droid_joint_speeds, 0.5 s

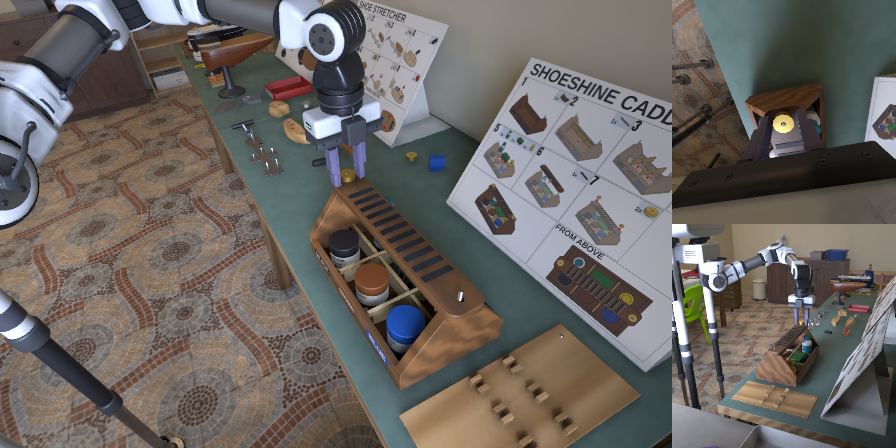R joints -43 109 93 111 74 81 -146, 689 -107 154, 1 0 -100, 98 -18 1, 35. Torso joints 592. Base. Camera 369 -539 514, 41 63 -66, 79 -61 -9

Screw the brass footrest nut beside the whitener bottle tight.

[0.00, 0.00, 0.00, 0.00, -0.01, 0.00, -0.06, 1.00, 0.000, 0.000, 0.000, 0.000]
